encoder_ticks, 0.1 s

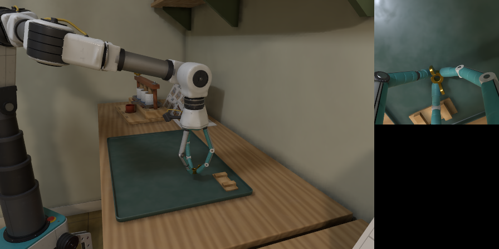R joints 102 119 -113 79 87 -76 -26, 77 -853 35, 0 0 -100, 98 -22 0, 14, tips 0 -12 198, 12 6 199, -13 7 199. Torso joints 432. Base. Camera -574 -1146 426, 85 41 -32, 44 -90 1
3206,3402,764,2949,3034,1187,1757,14,0,-12,198,12,6,199,-13,7,199,432,0,0,2048

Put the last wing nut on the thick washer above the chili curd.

3175,3411,830,3064,3021,1133,1760,0,0,1,194,-11,-5,189,10,-4,190,432,0,0,2048
